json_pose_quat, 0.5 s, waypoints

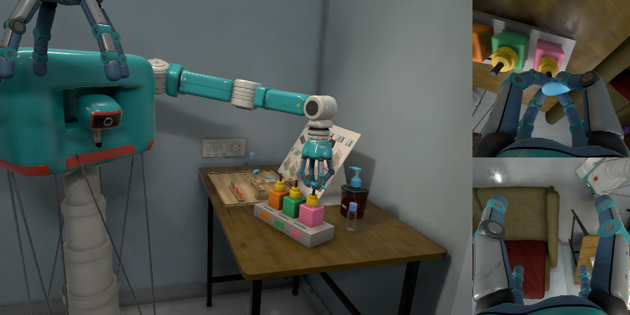R 511 -320 1216, 0 0 -100, 0 100 0, 126, tips 0 -73 123, 72 0 123, 0 72 123, -72 0 123. L 612 324 914, 4 -6 -100, 80 60 0, 21, tips 0 18 123, 16 0 122, 0 -16 122, -19 0 123. Base. Camera 895 -562 1222, -51 82 -26, 84 53 3
{"right": {"position": [0.511, -0.320, 1.216], "rotation": [0.001, 0.000, 1.000, 0.000], "gripper": 0.126, "thumb": [0.000, -0.073, 0.123], "index": [0.072, 0.000, 0.123], "middle": [0.000, 0.072, 0.123], "ring": [-0.072, 0.000, 0.123]}, "left": {"position": [0.612, 0.324, 0.914], "rotation": [0.033, 0.449, 0.893, -0.015], "gripper": 0.021, "thumb": [0.000, 0.018, 0.123], "index": [0.016, 0.000, 0.122], "middle": [0.000, -0.016, 0.122], "ring": [-0.019, 0.000, 0.123]}, "base": [0.000, 0.000, 0.000]}

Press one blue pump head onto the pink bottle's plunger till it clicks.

{"right": {"position": [0.513, -0.319, 1.216], "rotation": [0.000, 0.000, 1.000, 0.000]}, "left": {"position": [0.611, 0.325, 0.901], "rotation": [0.025, 0.545, 0.838, -0.016], "gripper": 0.006, "thumb": [-0.001, 0.003, 0.115], "index": [-0.003, 0.000, 0.112], "middle": [0.000, 0.004, 0.111], "ring": [0.003, 0.000, 0.111]}}
